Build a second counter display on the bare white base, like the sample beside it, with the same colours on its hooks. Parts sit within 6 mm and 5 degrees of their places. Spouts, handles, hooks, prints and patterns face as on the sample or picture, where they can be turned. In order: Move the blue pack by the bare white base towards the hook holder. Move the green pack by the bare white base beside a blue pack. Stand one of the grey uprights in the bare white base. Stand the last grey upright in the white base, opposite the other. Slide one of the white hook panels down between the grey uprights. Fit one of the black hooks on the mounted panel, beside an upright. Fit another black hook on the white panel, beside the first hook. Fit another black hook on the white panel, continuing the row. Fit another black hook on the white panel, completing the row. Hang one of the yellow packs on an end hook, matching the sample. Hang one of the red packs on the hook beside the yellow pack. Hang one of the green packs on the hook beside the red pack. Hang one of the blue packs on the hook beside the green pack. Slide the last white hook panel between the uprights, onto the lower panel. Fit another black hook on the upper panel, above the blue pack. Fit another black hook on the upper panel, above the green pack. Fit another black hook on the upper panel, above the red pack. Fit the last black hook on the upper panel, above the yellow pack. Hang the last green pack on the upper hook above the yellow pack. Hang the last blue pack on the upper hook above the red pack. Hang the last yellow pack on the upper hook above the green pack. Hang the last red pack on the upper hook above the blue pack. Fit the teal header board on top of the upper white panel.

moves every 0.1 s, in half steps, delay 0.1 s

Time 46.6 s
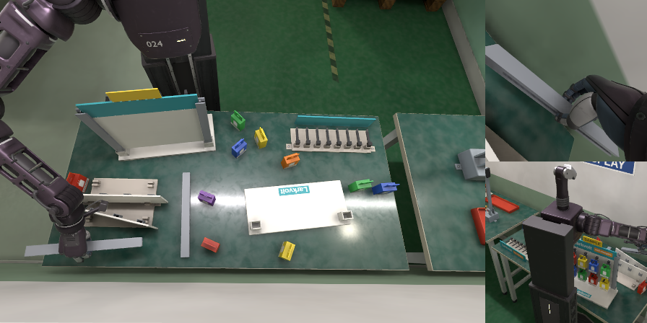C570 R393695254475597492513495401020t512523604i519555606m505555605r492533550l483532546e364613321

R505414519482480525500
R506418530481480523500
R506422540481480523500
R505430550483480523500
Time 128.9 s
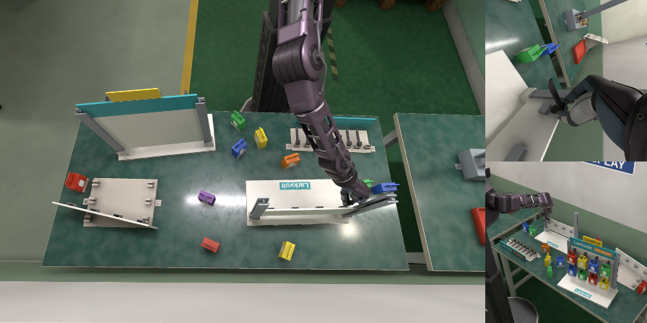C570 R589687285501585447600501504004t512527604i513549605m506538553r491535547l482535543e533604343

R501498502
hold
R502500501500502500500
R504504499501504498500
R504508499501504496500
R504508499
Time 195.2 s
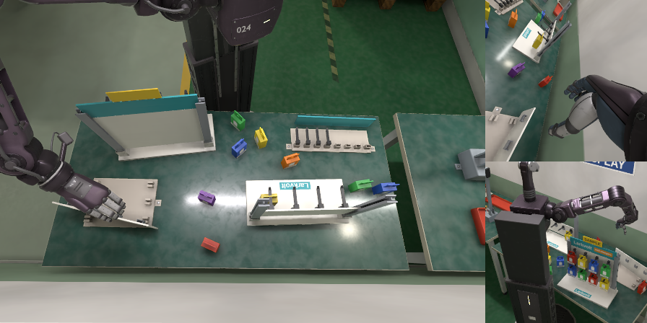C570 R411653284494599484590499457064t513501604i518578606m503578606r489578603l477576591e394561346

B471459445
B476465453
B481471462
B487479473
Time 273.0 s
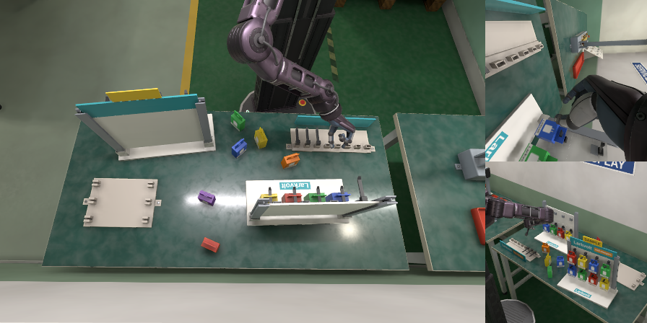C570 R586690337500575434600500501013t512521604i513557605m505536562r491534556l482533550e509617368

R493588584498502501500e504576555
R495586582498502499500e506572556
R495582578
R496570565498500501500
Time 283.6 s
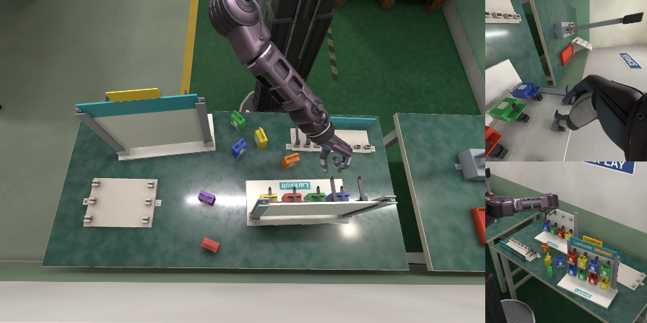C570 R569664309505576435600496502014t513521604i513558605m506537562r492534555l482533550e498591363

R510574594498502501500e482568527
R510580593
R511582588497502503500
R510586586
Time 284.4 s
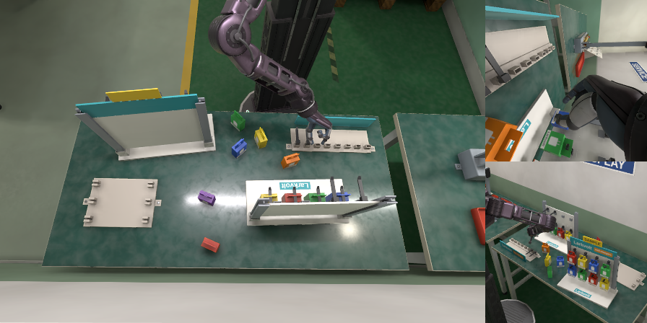C570 R573697343501575433600498500014t513521604i513558605m506537562r492534555l482533551e498621376

R508582579e522566544
R507578573499502502500e522560546
R505562559l500500499e520546536
R505544542
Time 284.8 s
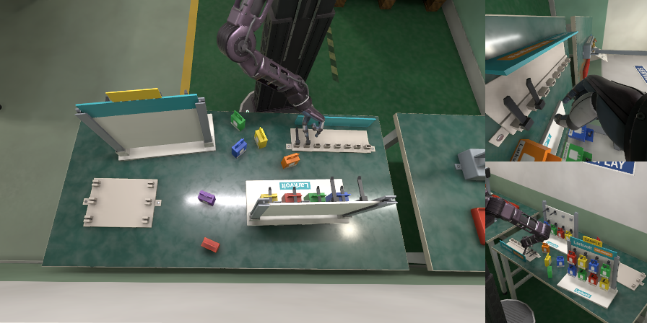C570 R574712357500574432600499499014t513521604i513558605m506537562r492534555l482533550e502632385

R504522522498500501500
hold
hold
hold
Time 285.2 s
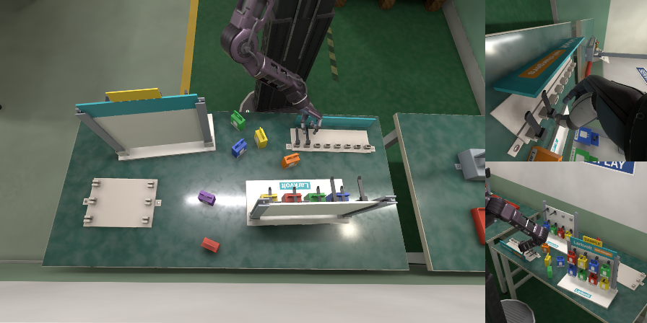C570 R574715360500573432600499499014t513521604i513558605m506537562r492534555l482533550e503635387

hold
hold
R501500498
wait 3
R501516487i500499500
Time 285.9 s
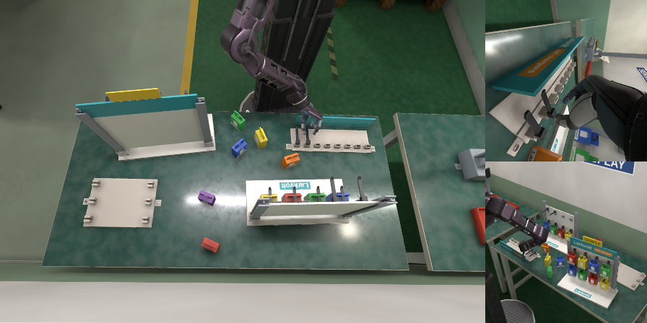C570 R574715359500573432600499499014t513521604i513558605m506537562r492534555l482533550e503634386

R501532473t500505499i500495499m500500499r500500499l500500499
R500538467t500500501i500501500m500500501r499500500l500500501
R501530473r500500501l500500501
R502518483r500500501
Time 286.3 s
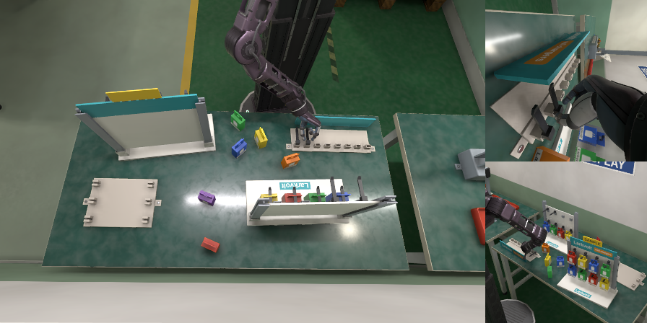C570 R574721354500573432600499499012t513522604i513557605m506537562r491534555l482533550e507637387

Rt500499500
hold
hold
Rt500506500i500496500
Rt500505500
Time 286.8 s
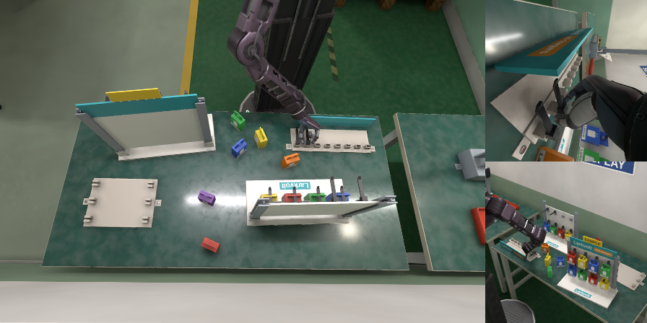C570 R574722353500573432600499499013t513521604i513558605m506537563r492534556l482533550e508638387

Rt500505500
Rt500505500i500496500
Ri500496500
Rt500504500i500496500
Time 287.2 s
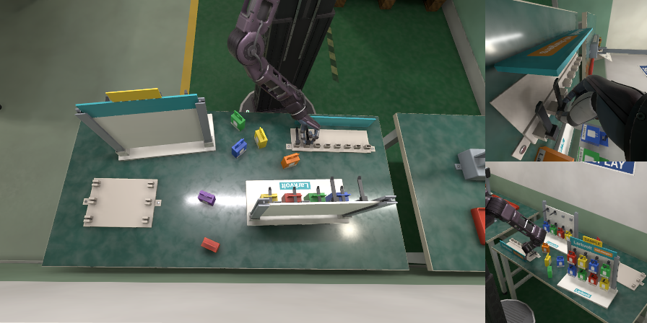C570 R574722353500573432600499499005t513527605i513554605m506537563r492534556l482533550e508638387

Rt500504499i500497499
Rt501512496i502488496m500500498r500500498l501500498
Rt502521491i503481492m500500497
Rt502523490i504478491r500500497
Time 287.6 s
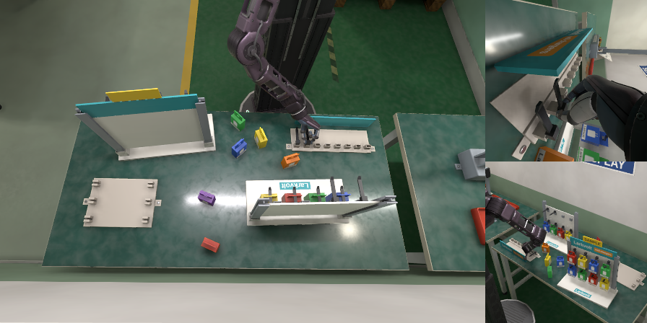C570 R574722353500573432600499499003t513529604i513552605m506537561r492534554l482533549e508638387

R502488501t502523490i504478490m500500497l501500498
R502468501m500500497r500500498
R498448494r500500498l501500498
R494434483502500499500i503477490m500500497r500500498l500500498e467456469
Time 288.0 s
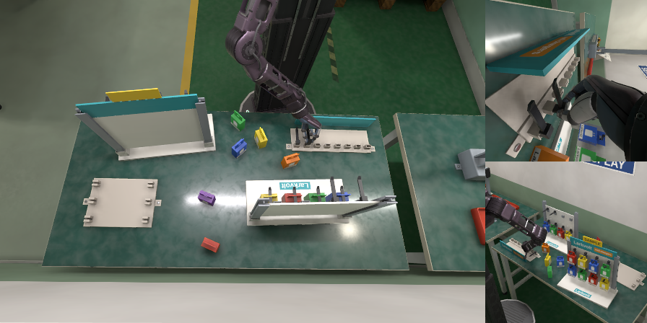C570 R574716352500573432600499498002t512530604i515552605m506537558r492534552l483533547e505635386

R489432466e470448462
R484436446t505522491m500500497r500500498l500500498
R479444435
R478446431502498499500
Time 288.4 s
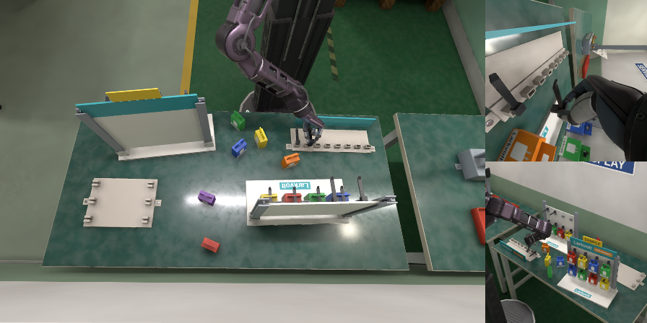C570 R570704343500574433600499499002t512529604i513552605m506537555r492534550l483533545e499625379

R477446429i504478490m500501498r500501498l500501499
R477444429
R478446431501498502500
R478446431
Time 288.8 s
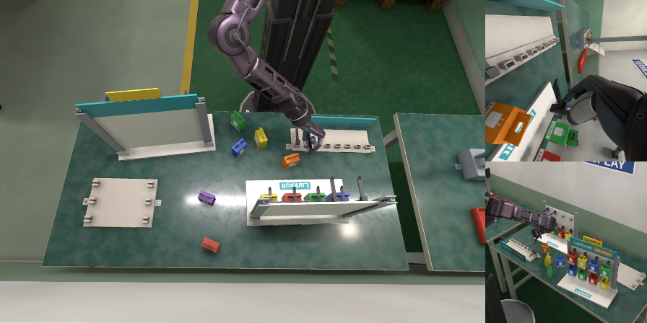C570 R566694330501575433600499500002t512530604i515552605m506538553r492534548l482534544e496615374

R478446431
R476444430502500499500t504522490r499501499l500501499
R477444429
R478446431502498501500
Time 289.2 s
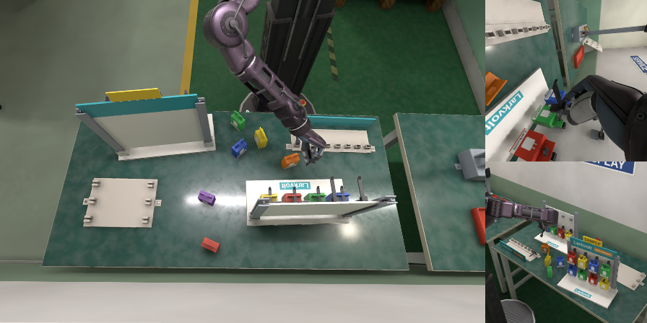C570 R561683316501575434600499500002t512530604i515552605m506538553r491535548l482535543e494605370

R478444431
R478446431
R478446431t505522490r500501499
R478446433502500499500
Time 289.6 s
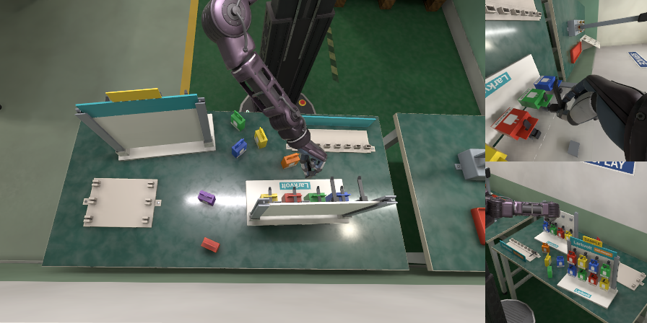C570 R556673302501576435600500501002t513530604i515552605m506538553r491535547l482535543e496597366

R477444434502498501500
R477444434
R480450439
R485458450500500500500
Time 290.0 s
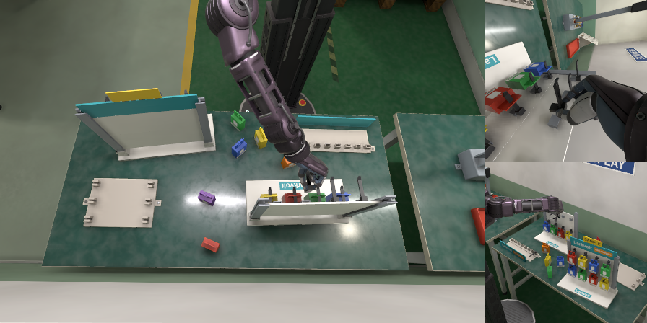C570 R551662289501577436600500502002t514530604i515552605m506538553r491536547l482535543e500591362

R489472468
R496486485500500500500
hold
R501498502
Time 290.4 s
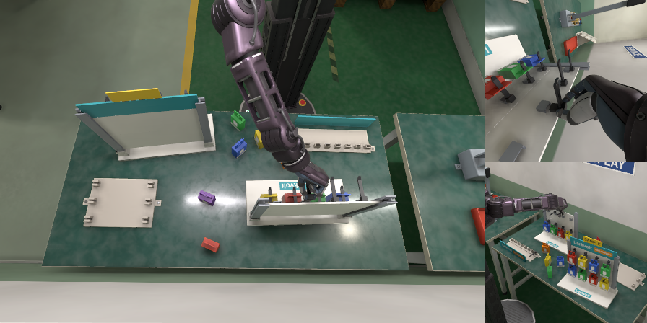C570 R550659284502577436600500502002t514530604i515552605m506538553r491536547l482535543e502590361

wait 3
R501498504
hold
Rt504522491
R503498503
hold
hold
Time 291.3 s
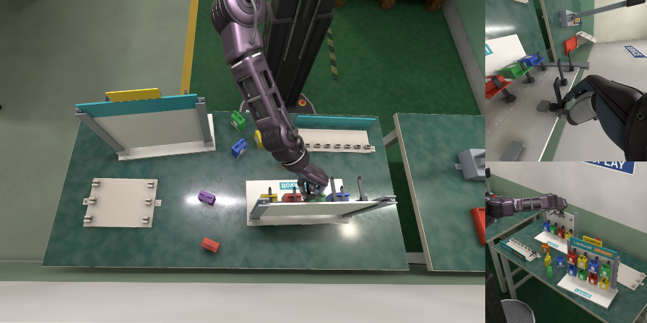C570 R550659284502577436600500502003t515529604i515552605m506538553r491536547l482535543e501589361

R502500501499500498500
R500500500498500494500
R499502498496500491500
R499502498495500489500
